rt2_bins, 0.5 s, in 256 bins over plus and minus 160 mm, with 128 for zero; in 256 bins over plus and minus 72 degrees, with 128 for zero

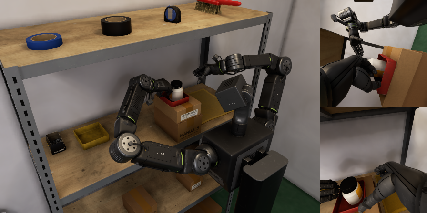R 353 -22 312, 38 64 -67, 86 -51 0, 81, tips 13 -11 103, 18 89 104, 3 90 106, -11 90 102, -24 88 86. L 403 130 243, 44 -40 -80, 30 91 -29, 19, tips 12 -24 104, 17 -55 105, 3 -55 105, -11 -55 102, -23 -57 92. Camera -482 768 853, 70 -48 -53, -57 -82 0

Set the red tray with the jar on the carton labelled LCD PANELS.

0 128 128 128 128 128 128 2 128 128 128 128 128 128 128 128 128 128 128 128 128 128 128 113 162 137 128 128 128 111 128 140 128 128 116 128 128 117 128 128 117 128 128 116 128
